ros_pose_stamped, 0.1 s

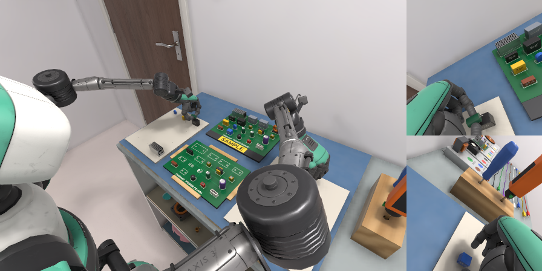R 671 -269 59, 0 0 -100, 0 -100 0, 21, tips 15 21 124, 15 71 125, 7 44 74, -10 40 66, -21 39 59. L 669 203 54, -1 -10 -99, -99 -14 2, 2, tips 18 -33 108, 19 -56 109, 6 -44 65, -10 -42 57, -22 -41 53. Base. Camera 219 -349 551, 51 57 -64, 69 -72 -10
right_pose: {position: {x: 0.6708, y: -0.2692, z: 0.0588}, orientation: {x: 1.000, y: 0.001, z: 0.001, w: 0.002}}
right_gripper: {position: 0.0212}
right_thumb: {thumb_x: 0.0152, thumb_y: 0.0213, thumb_z: 0.1243}
right_index: {index_x: 0.0153, index_y: 0.0714, index_z: 0.1255}
right_middle: {middle_x: 0.0067, middle_y: 0.0436, middle_z: 0.0740}
right_ring: {ring_x: -0.0098, ring_y: 0.0399, ring_z: 0.0659}
right_little: {little_x: -0.0213, little_y: 0.0392, little_z: 0.0594}
left_pose: {position: {x: 0.6686, y: 0.2034, z: 0.0543}, orientation: {x: 0.754, y: -0.655, z: 0.031, w: 0.042}}
left_gripper: {position: 0.0025}
left_thumb: {thumb_x: 0.0176, thumb_y: -0.0328, thumb_z: 0.1075}
left_index: {index_x: 0.0188, index_y: -0.0563, index_z: 0.1089}
left_middle: {middle_x: 0.0062, middle_y: -0.0442, middle_z: 0.0648}
left_ring: {ring_x: -0.0105, ring_y: -0.0421, ring_z: 0.0573}
left_little: {little_x: -0.0218, little_y: -0.0409, little_z: 0.0526}
base: {forward: 0.0000, left: 0.0000, turn_left: 0.000}

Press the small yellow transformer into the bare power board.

right_pose: {position: {x: 0.6706, y: -0.2692, z: 0.0596}, orientation: {x: 1.000, y: 0.001, z: 0.001, w: 0.002}}
right_gripper: {position: 0.0213}
right_thumb: {thumb_x: 0.0152, thumb_y: 0.0216, thumb_z: 0.1243}
right_index: {index_x: 0.0152, index_y: 0.0713, index_z: 0.1255}
right_middle: {middle_x: 0.0067, middle_y: 0.0436, middle_z: 0.0741}
right_ring: {ring_x: -0.0099, ring_y: 0.0402, ring_z: 0.0654}
right_little: {little_x: -0.0207, little_y: 0.0393, little_z: 0.0590}
left_pose: {position: {x: 0.6712, y: 0.2014, z: 0.0525}, orientation: {x: 0.755, y: -0.654, z: 0.034, w: 0.041}}
left_gripper: {position: 0.0000}
left_thumb: {thumb_x: 0.0186, thumb_y: -0.0389, thumb_z: 0.1050}
left_index: {index_x: 0.0200, index_y: -0.0489, index_z: 0.1047}
left_middle: {middle_x: 0.0062, middle_y: -0.0441, middle_z: 0.0654}
left_ring: {ring_x: -0.0098, ring_y: -0.0414, ring_z: 0.0578}
left_little: {little_x: -0.0215, little_y: -0.0409, little_z: 0.0526}
base: {forward: 0.0001, left: 0.0000, turn_left: 0.000}
